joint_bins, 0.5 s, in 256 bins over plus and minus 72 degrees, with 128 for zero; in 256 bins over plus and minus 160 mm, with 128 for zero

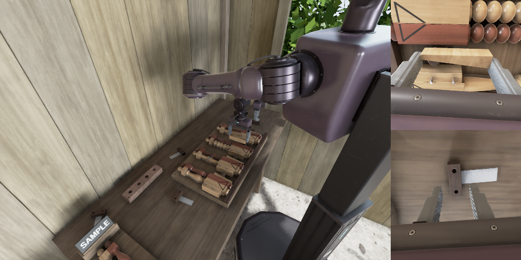R joints 86 22 -126 70 -52 8 -73, 541 -177 861, 1 0 -100, 58 -81 0, 38. L joints 75 26 -106 99 -70 -17 99, 395 73 889, 0 0 -100, 90 44 0, 92. Torso joints 847. Base. Camera -259 608 1546, 74 -32 -59, -43 -90 -6

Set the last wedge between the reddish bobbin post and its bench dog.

128 128 128 128 128 128 128 88 124 127 126 123 132 126 125 192 128 128 128 128
